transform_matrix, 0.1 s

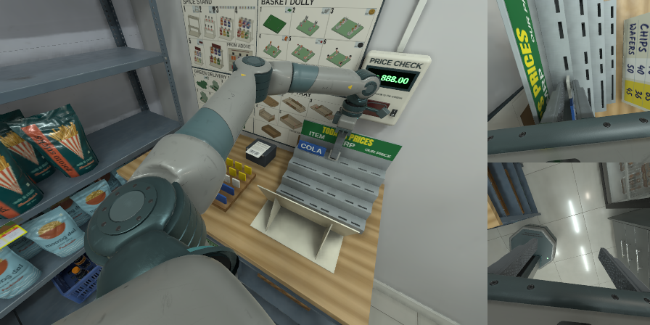R 457 -392 351, 0 0 -100, 0 -100 0, 128. L 710 369 188, -1 0 -100, -91 -41 1, 18. Base. Head 57 41. Camera 101 71 639, 41 64 -65, 84 -54 0
right matrix: 1.000 0.000 -0.002 0.457 0.000 -1.000 0.001 -0.392 -0.002 -0.001 -1.000 0.351; gripper: 0.128
left matrix: 0.414 -0.910 -0.007 0.710 -0.910 -0.414 -0.001 0.369 -0.002 0.007 -1.000 0.188; gripper: 0.018
base: 0.000 0.000 0.000
head: 1.000 0.708

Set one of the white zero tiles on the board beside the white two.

right matrix: 1.000 0.000 -0.001 0.457 0.000 -1.000 0.001 -0.392 -0.001 -0.001 -1.000 0.351
left matrix: 0.414 -0.910 -0.007 0.700 -0.910 -0.414 -0.001 0.375 -0.002 0.007 -1.000 0.219
